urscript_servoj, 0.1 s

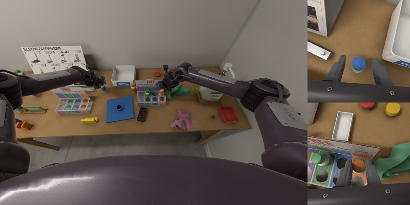R joints 70 28 -88 82 -48 -32 -69, 627 -57 133, 51 15 -85, 29 -96 1, 24. L joints 84 43 -123 64 -27 -13 -49, 691 398 94, 57 16 -81, 27 -96 0, 50. Torso joints 822. Base. Head 0 57. Camera 127 2 719, 54 0 -84, 0 -100 0
servoj([1.2188, 0.4907, -1.5387, 1.4244, -0.8389, -0.5649, -1.2008]) # right
rq_move(200) # right
servoj([1.4737, 0.7525, -2.1519, 1.1122, -0.4719, -0.2248, -0.8522]) # left
rq_move(138) # left
set_torso([0.822])
set_base([0.000, 0.000, 0.0000])
set_head([0.0008, 1.0011])

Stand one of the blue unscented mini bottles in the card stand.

servoj([1.2190, 0.4913, -1.5385, 1.4259, -0.8392, -0.5656, -1.2000]) # right
rq_move(211) # right
servoj([1.4742, 0.7534, -2.1520, 1.1141, -0.4720, -0.2255, -0.8521]) # left
rq_move(208) # left
